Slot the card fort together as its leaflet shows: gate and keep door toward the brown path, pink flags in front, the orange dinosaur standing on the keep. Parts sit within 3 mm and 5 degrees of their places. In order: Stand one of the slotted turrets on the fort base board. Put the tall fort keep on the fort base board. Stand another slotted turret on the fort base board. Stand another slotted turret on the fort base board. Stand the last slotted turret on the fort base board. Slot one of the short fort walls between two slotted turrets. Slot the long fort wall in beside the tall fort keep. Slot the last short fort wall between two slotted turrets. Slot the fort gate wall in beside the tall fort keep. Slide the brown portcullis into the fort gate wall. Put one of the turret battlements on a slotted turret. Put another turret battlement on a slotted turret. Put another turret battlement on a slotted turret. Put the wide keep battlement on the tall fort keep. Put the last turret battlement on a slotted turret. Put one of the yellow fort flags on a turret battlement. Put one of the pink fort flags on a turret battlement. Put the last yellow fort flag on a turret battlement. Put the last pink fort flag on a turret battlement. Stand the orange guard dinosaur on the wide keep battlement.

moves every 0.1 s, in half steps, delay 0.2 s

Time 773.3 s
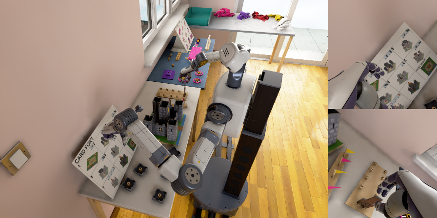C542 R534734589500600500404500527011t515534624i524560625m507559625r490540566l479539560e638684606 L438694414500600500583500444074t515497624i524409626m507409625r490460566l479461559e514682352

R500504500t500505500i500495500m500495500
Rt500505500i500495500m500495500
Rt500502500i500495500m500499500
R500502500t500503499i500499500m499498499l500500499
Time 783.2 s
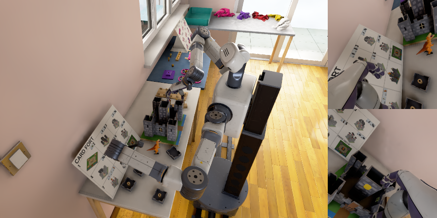C542 R511709512498600501403498524092t515494625i524602626m506601626r490540566l479539560e557641584 L442725404500600500519500402074t515497624i524409626m507409625r490460566l479461559e518683350

R479490618 L512602468500572500500
R479488618 L511592470500568500500
R478490616 L509570477500554500500
R479490618 L505550485499538498500
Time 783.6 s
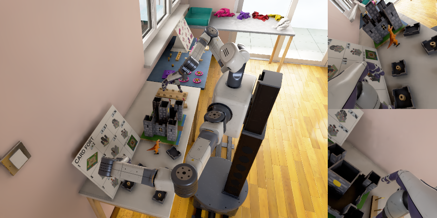C542 R506707534499600500403499524096t515487623i523602626m506606625r490540566l479539560e575648599 L444745398500600500472500404074t515497624i524409626m507409625r490460566l479461559e510685354

R481490616502500499500e573532533 L502526493497518500500
R481490616e565532526
R478490616e557528520
R478490616500500500500e548528517 L500498500500500500500
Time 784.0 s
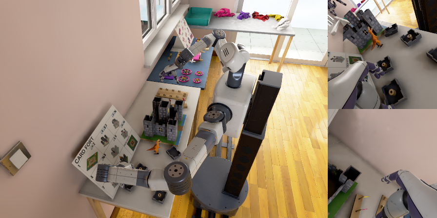C542 R502705557500600501403499524096t515487623i523602626m506606625r490540566l479539560e589656607 L445751396500600500456500410074t515497624i524409626m507409625r490460566l479461559e507687357

R479490618e540526513
R481490616e529522509
R481490616500500500500e522518507
R478490613e514510504
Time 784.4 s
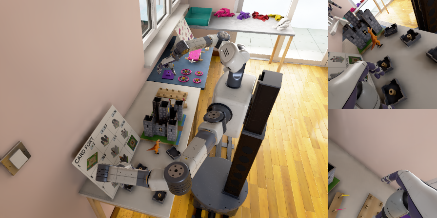C542 R498703580500600500403500524096t515487623i523602626m506606625r490540566l479539560e597661609 L445751396500600500456500410074t515497624i524409626m507409625r490460566l479461559e507687357

R478490610
R481490601
R486492580
R490496556
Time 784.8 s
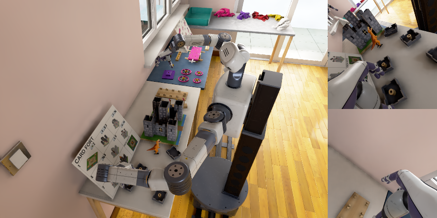C542 R494701602500600500403500524096t515487623i523602626m506606625r490540566l479539560e599663610 L445751396501600500456500410074t515497624i524409626m507409625r490460566l479461559e507687357

R495498528
R498498510
hold
hold
